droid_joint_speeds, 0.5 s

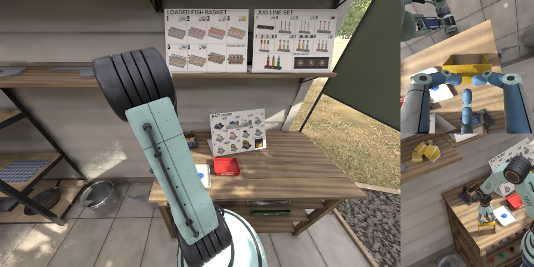R joints 63 13 130 15 34 -24, 149 -316 125, 0 1 -100, 63 -78 0, 22, tips 0 -19 131, 15 9 130, -18 10 131. Torso joints 256. Base. Head -90 38. Camera -26 124 718, 0 -79 -61, -100 0 0

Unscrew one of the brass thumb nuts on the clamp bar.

[0.07, 0.05, -0.12, -0.01, 0.07, 0.41, 0.79, 0.000, 0.000, 0.000, 0.000, 0.000, 0.000, 0.000, 0.000, 0.000, 0.000, 0.000, 0.000, 0.000, 0.00, 0.00]
